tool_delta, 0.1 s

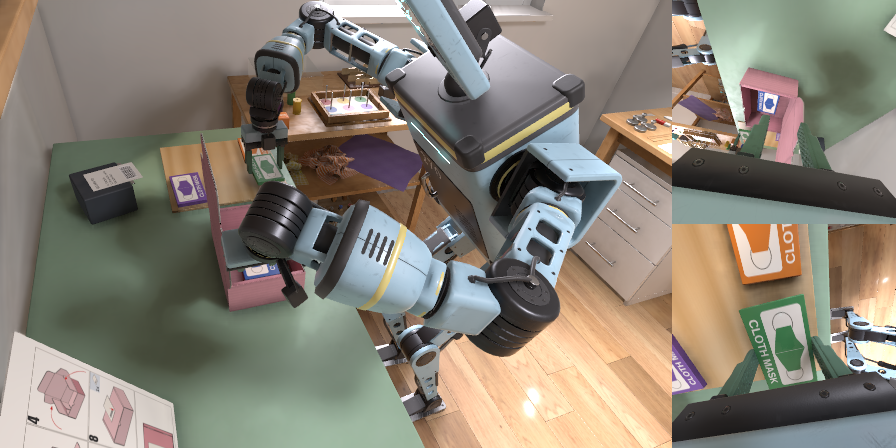R -120 707 1040, 1 100 0, 92 -1 39, 72. L -72 532 514, -18 85 49, -94 0 -35, 40. Base. Camera 760, 7 65 76, 99 -10 0

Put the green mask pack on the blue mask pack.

R497496464500500500491 B500500500
